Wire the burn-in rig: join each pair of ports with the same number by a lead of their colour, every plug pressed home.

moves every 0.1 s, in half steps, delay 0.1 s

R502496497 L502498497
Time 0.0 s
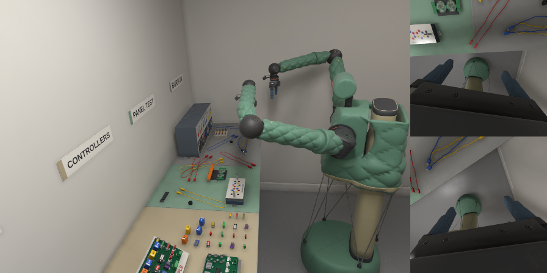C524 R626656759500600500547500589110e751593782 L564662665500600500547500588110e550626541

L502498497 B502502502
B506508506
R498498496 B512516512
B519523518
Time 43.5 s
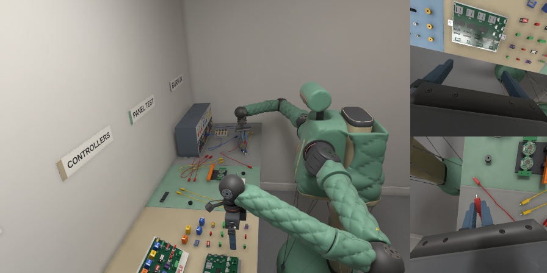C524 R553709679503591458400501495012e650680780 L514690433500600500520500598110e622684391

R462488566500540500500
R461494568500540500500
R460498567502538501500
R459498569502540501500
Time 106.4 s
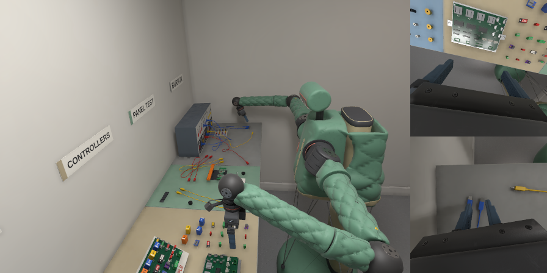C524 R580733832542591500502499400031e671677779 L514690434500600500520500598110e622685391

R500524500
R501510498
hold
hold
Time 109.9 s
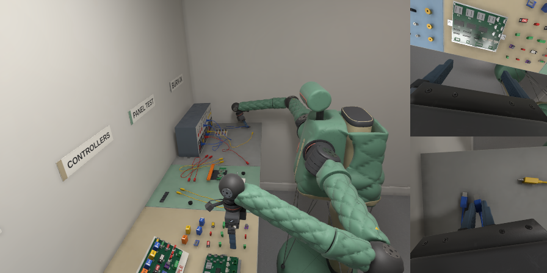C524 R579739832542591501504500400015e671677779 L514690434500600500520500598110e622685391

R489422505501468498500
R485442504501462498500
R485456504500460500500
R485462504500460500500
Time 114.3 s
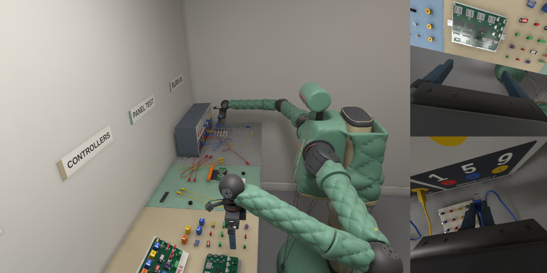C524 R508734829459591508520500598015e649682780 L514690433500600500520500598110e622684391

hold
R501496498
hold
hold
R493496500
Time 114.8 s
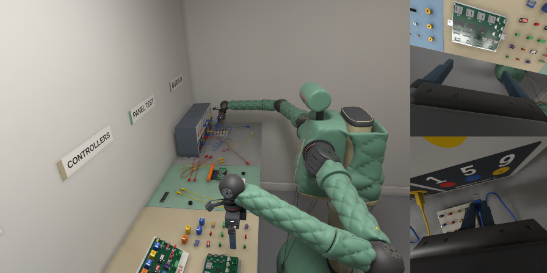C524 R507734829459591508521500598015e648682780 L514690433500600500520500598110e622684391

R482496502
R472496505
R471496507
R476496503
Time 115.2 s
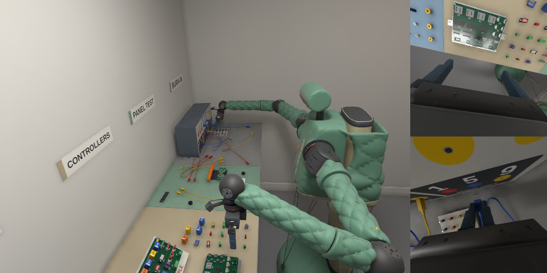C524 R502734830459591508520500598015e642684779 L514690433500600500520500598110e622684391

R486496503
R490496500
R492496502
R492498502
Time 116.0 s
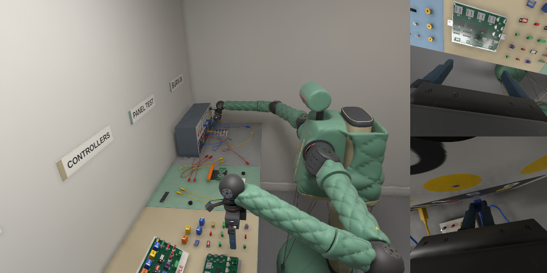C524 R498735831459591508521500598015e638685778 L514690433500600500520500598110e622684391

R492498502
R483498503502500504500
R479500503503500507500
R479500503502500508500
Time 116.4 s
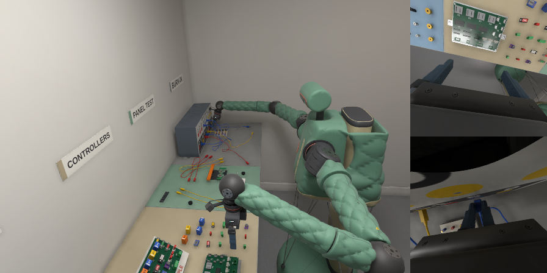C524 R497735832458591509520500598015e636685778 L514690433500600500520500598110e622684391

R478500504
R486500503
R497498501502500501500
R506496499501500498500
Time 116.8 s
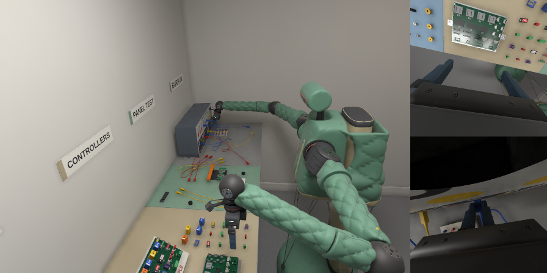C524 R496735832458590509520500598015e635685778 L514690433500600500520500598110e622684391

R507496497
hold
hold
R503496495498500499510
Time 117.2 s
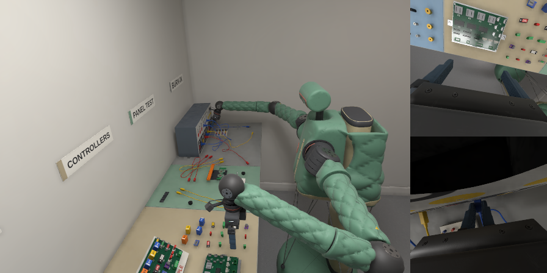C524 R496735832458590509520499598015e636685778 L514690433500600500520500598110e623684391

R503496495498500499509
hold
R503496499
R506490499
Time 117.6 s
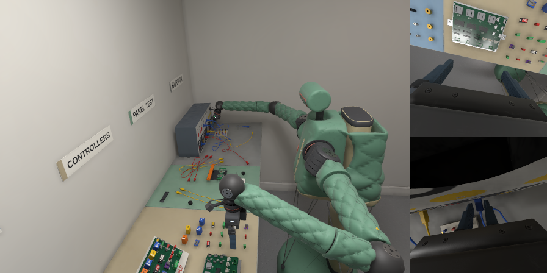C524 R496734831459591509520500598024e636685778 L514690433500600500520500598110e623684391

R511476498
R524458497500504500500
R536444497500512500500
R543444500500524500500
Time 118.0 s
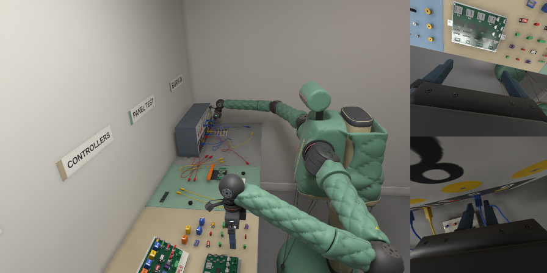C524 R500728831459591510524500597024e640683779 L514690433500600500520500598110e622684391

R544460506500532500500
R542478506500538500510
R538486509500538500500
R538488509500540500500
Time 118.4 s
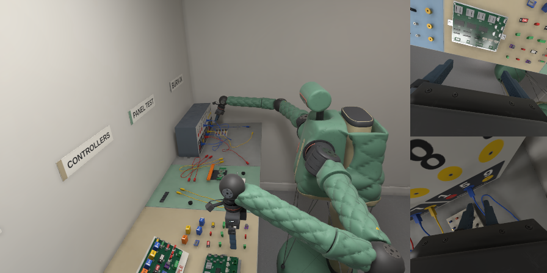C524 R509722833463591520548500588033e648681780 L514690433500600500520500598110e622684391

R538488509500538500500
R539490507500538500500
R540490508500538500500
R540492508500540500500
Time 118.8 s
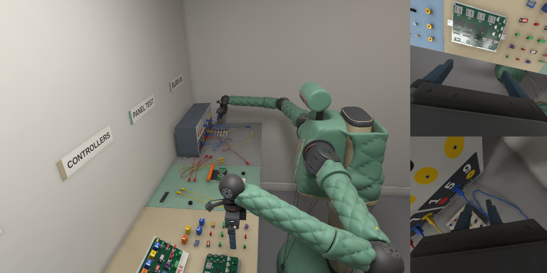C524 R517720835470591530571500571034e653680780 L514690433500600500520500598110e622684391

R539494507500540500500
R539496507500538500500
R542496506500538500500
R542496506500540500500
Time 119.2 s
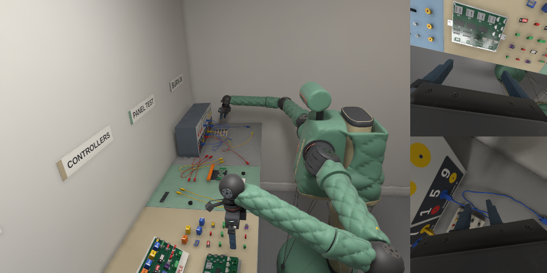C524 R525720836480591537588500548034e657679780 L514690433500600500520500598110e622684391

R542496506500540500500
R540496505500538500500
R540496505500538500500
R542496506501538498500
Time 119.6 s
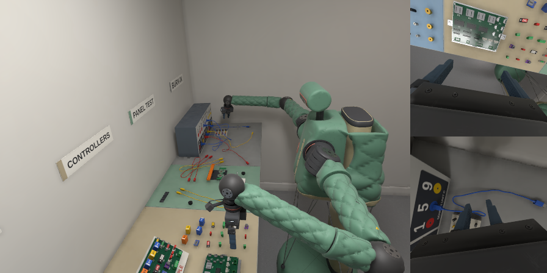C524 R533720838491591541598500521034e659678780 L514690433500600500520500598110e622684391

R542496506501540498500
R540498505500538500500
R541498504500538500500
R543496505500540500500
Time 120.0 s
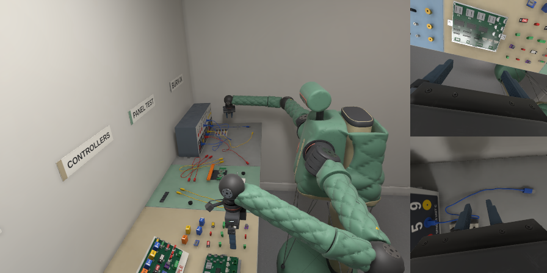C524 R542720839503591542600500492034e661678780 L514690433500600500520500598110e622684391

R541496504500540500500
R539498502500538500500e498494503
R539498502500538500500
R542494502500538500500
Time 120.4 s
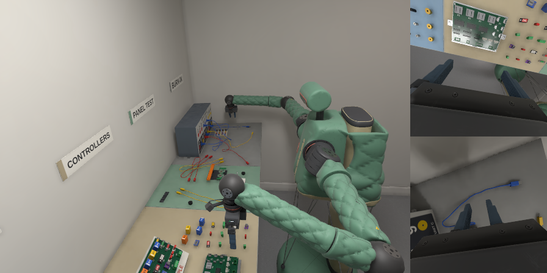C524 R550720840515591540593500464034e662677780 L514690433500600500520500598110e622684391

R542496502500538500500
R541496504500540500500
R539498502500540500500
R540498501500538500500
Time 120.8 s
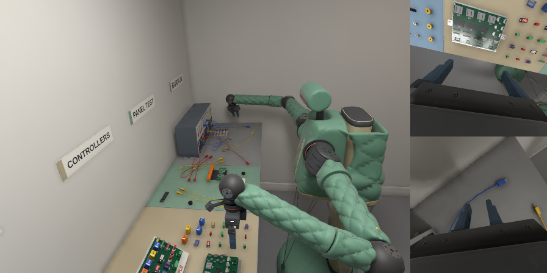C524 R558720841526591534579500439034e663677780 L514690433500600500520500598110e622684391

R540498501500538500500
R540498501500538500500
R538500501500538500500
R538502501500538500500
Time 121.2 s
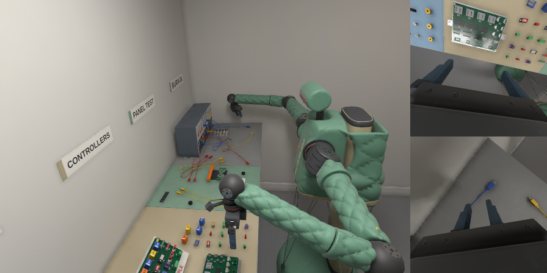C524 R566720841534591525559500419034e665677780 L514690433500600500520500598110e622684391

R536506500500540500500
R536508500500540500500
R536510500500538500500
R534512499500538500500
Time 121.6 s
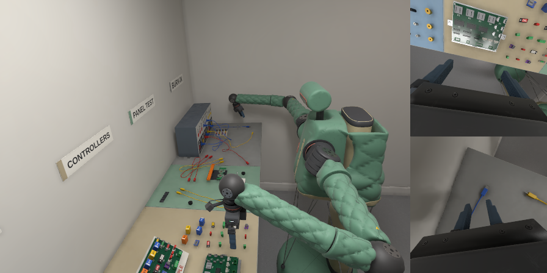C524 R574723842539591514534500406034e666677780 L514690433500600500520500598110e622684391

R534512499500538500500
R534516499500538500500
R532526500500536500500
R527540499500528500500
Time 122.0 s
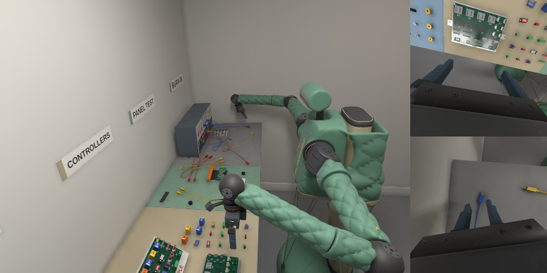C524 R580727842542591503507500400034e668677779 L514690433500600500520500598110e622684391

R517550500500518500500
R508546498
R501530498500502500500
R501514498
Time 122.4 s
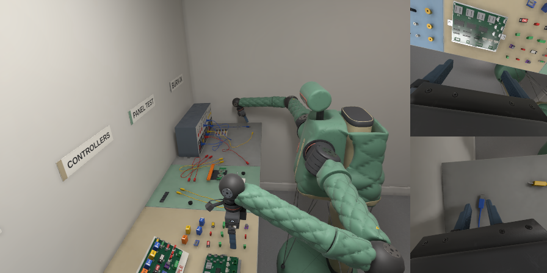C524 R582737842542591499498500400034e668678779 L514690434500600500520500598110e622684391

hold
hold
R502496497
hold
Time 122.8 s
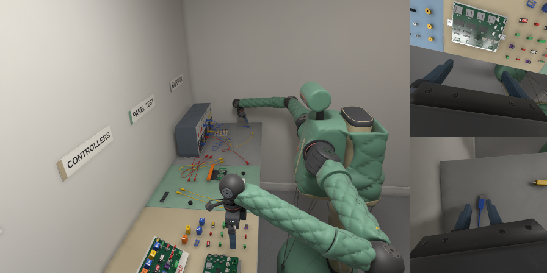C524 R583738842542591499498500400034e668678779 L514690433500600500520500598110e622684391

R502504497500498500500
R502514497500494500500
R502524494500494500500
R502528494500494500500
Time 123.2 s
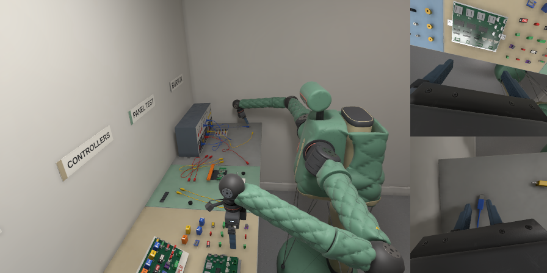C524 R583741841543590500501500400034e669678779 L514690433500600500520500598110e622684391

R502528497
R501526498
R501518498
R501512498
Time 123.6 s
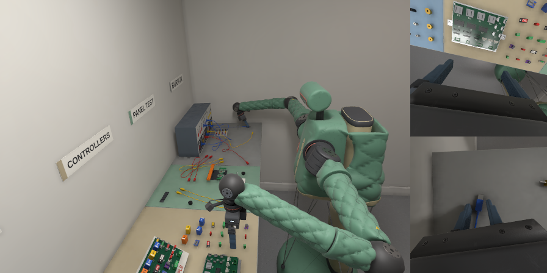C524 R583747841543590501503500400034e668679779 L514690433500600500520500598110e622684391

R501506498
R501504498
hold
hold
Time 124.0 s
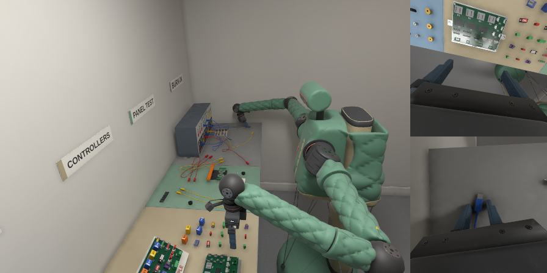C524 R583749841543590501503500400034e668679779 L514690433500600500520500598110e622684391

R502496497500500500466
hold
hold
hold
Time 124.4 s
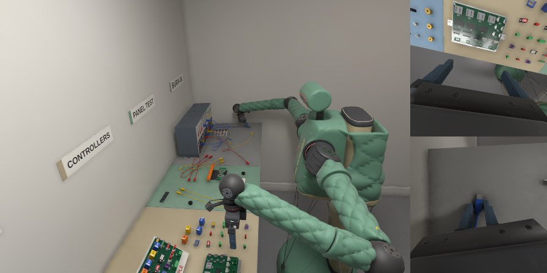C524 R583749841543590501503500400015e668679779 L514690433500600500520500598110e622684391

hold
hold
R501480498
R501460498502498501500
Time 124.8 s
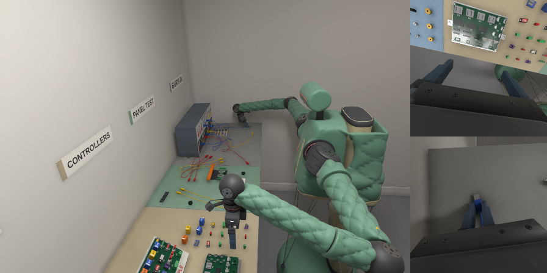C524 R583748841543590501503500400015e668679779 L514690433500600500520500598110e622684391

R502434497502496501500
R503414492500492500500
R504406483500484500500
R505408475500472500500
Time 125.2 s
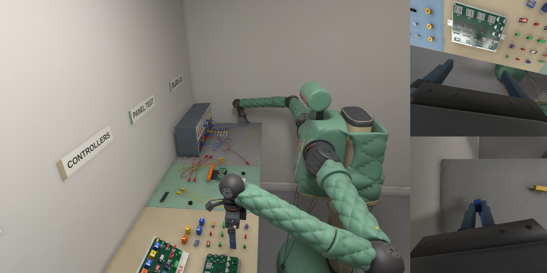C524 R583732839542591504510500400015e672676779 L514690434500600500520500598110e622684391

R507424468498466499500
R505434465498462499500
R505442465500462500500
R505444467500462500500
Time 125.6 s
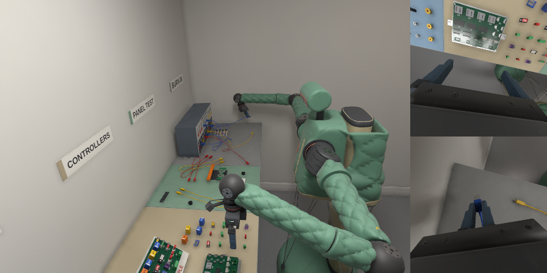C524 R584718833539591515536500407015e679672778 L514690433500600500520500598110e622684391

R505446467500462500500e527494496
R505446465500464500500e523500498
R501450462500464500500
R497456457500462500500
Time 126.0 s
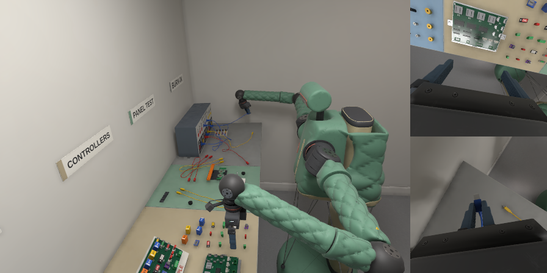C524 R584707826534591526560500420015e686671777 L514690433500600500520500598110e622684391

R492468451498462499500
R489474449498462499500
R484482446500462500500
R482486442500462500500
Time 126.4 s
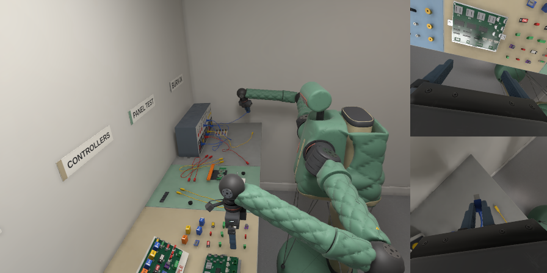C524 R581702815526590534580500440015e691670775 L514690433500600500520500598110e622684391

R481488439500462500500
R481488439499462502500
R481488439499462502500
R481488439498462499500
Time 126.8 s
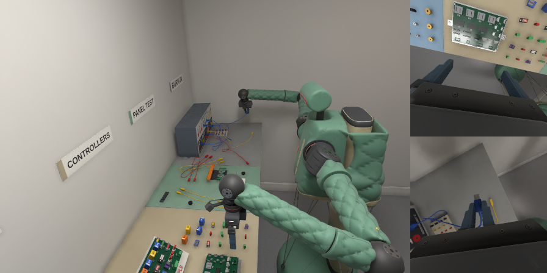C524 R577700802515590540594500465015e693669774 L514690433500600500520500598110e622684391

R478488439498462499500
R479490442500462500500
R476490443500462500500
R474490446499462502500
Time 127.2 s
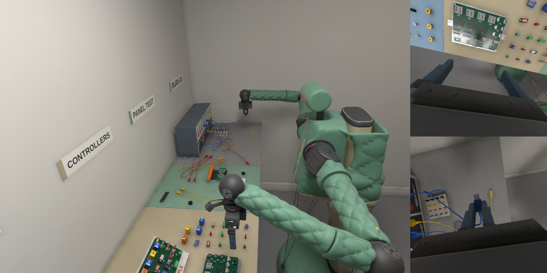C524 R572698790504590543600500493015e694668774 L514690433500600500520500598110e622684391

R466490453499462502500
R458490462500462500500
R447492471500462500500
R441494480500462500500
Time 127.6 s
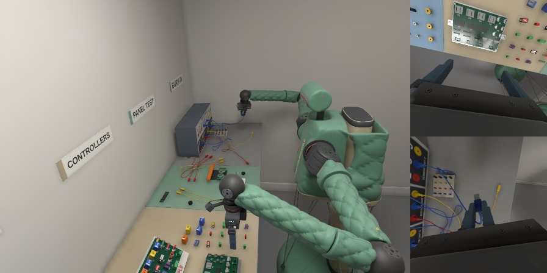C524 R563697781492590542598500520015e690669775 L514690433500600500520500598110e622684391

R436494484499462502500
R437494486500462500500
R437492486500462500500
R437492486500462500500
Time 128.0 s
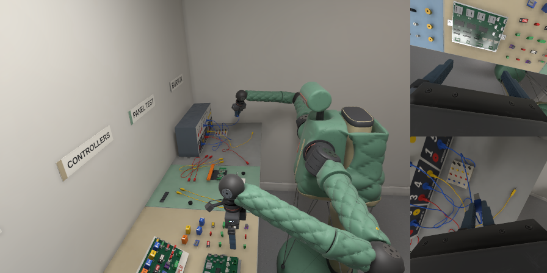C524 R548696778480590538588499547015e681671778 L514690433500600500520500598110e622684391

R437494486499462502500
R437494486499462502500
R438496492500462500500
R436498495502462501500
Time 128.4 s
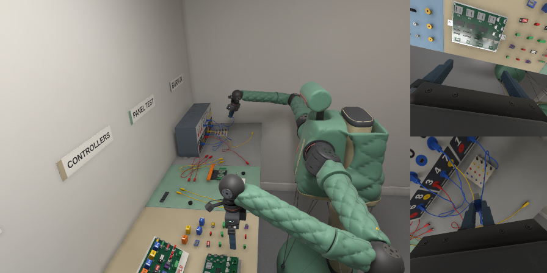C524 R534695775471591530571500570015e672674779 L514690433500600500520500598110e622684391

R437500501501462503500e453508505
R438500506499462502500e454504503 Le497492498
R438502509500462500500
R438504509500462500500
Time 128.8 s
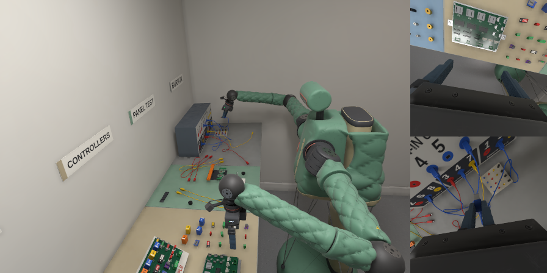C524 R520696777463591521549500587015e662675780 L514690433500600500520500598110e623684391

R438508509500464500500
R437512511501466503500
R437522511501472503500
R442530511500478500500
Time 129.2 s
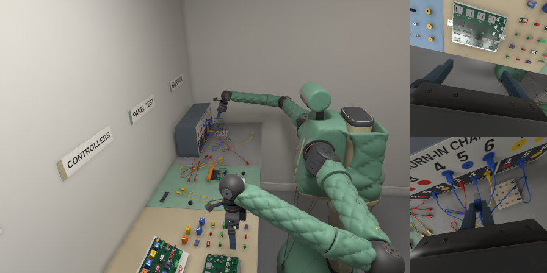C524 R506699779459590511526500597015e652678780 L514690433500600500520500598110e623684391

R454534507500488500500
R467532506
R479524505
R488514504
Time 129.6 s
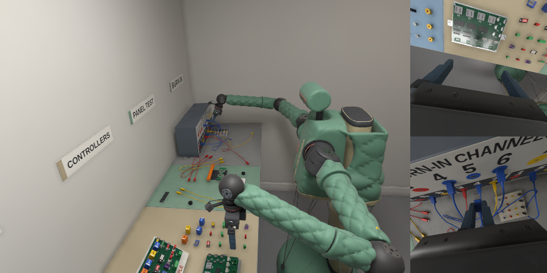C524 R498706780458591509521500598015e645680780 L514690433500600500520500598110e623684391

R494506501
hold
hold
hold
R493496503
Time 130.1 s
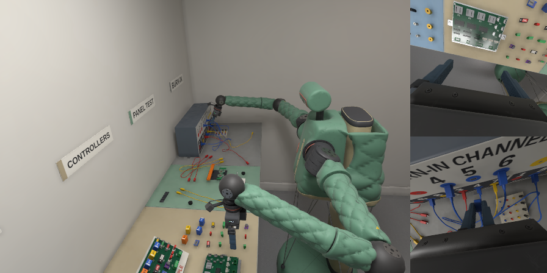C524 R497708781458590509521500598015e644680779 L514690433500600500520500598110e623684391

R482498505
R475498505e466500496
R471498507
R478496504
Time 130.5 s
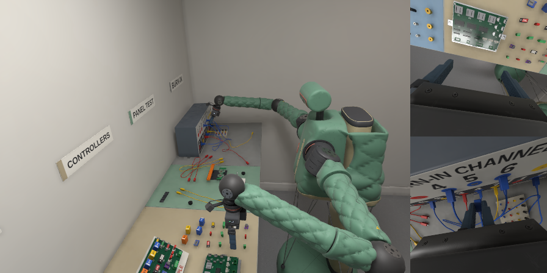C524 R493708782458591509521500598015e639680779 L514690433500600500520500598110e623684391

R486498503
R493496503
R493496503
R492496502
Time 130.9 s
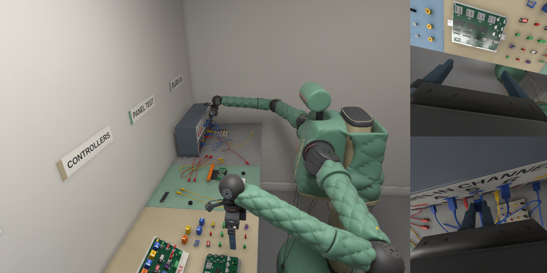C524 R489708782458590509521500598015e636681779 L514690433500600500520500598110e623684391

R492498502
hold
hold
hold
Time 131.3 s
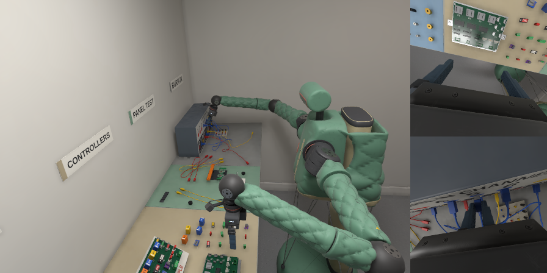C524 R488708783459591509521500598015e635681778 L514690433500600500520500598110e623684391

R492498502501498503500
R483498503
R481500504501500506500
R479500503502500508500
R483500503
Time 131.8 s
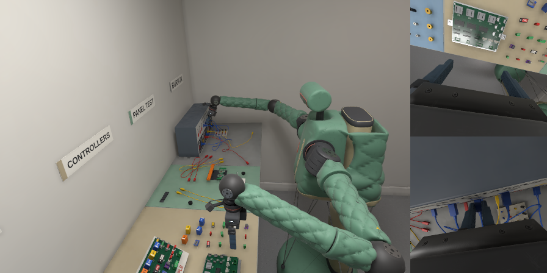C524 R486708783457590509521500598015e633682778 L514690433500600500520500598110e622684391

R486500503
R494498501501502503500
R504496498500502500500
R506496499500500500500
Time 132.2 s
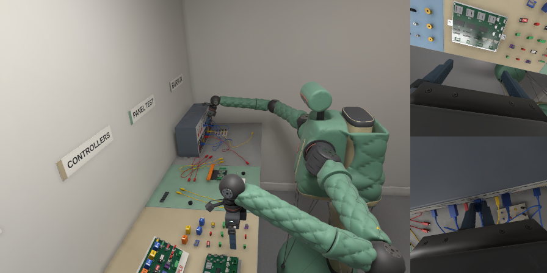C524 R486708783458590509521500598015e633682778 L514690433500600500520500598110e622683391

hold
hold
hold
R502496497499500502510
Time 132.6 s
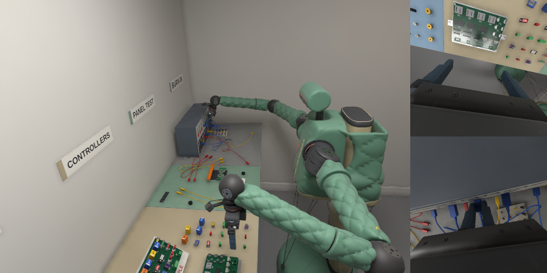C524 R486708783458590509521500598015e633682778 L514690433500600500520500598110e623684391

R502496497499500502509
hold
hold
R504496501
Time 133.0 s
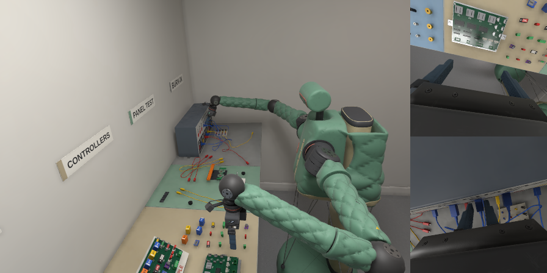C524 R486707783458590509521500598024e634682778 L514690433500600500520500598110e623684391

R510484500
R518468495
R534458482500508500500
R550456466500516500500
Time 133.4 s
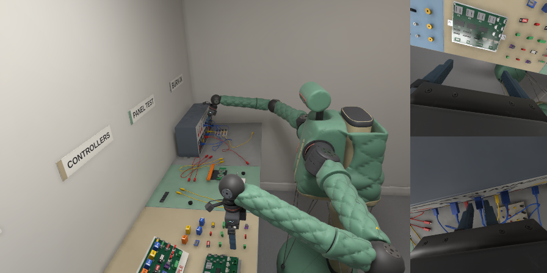C524 R488704782458590509521500598024e636680779 L514690433500600500520500598110e623684391

R559476448500526500500
R561498435500534500510
R556516427498540499500e522494503
R548522426498540499500
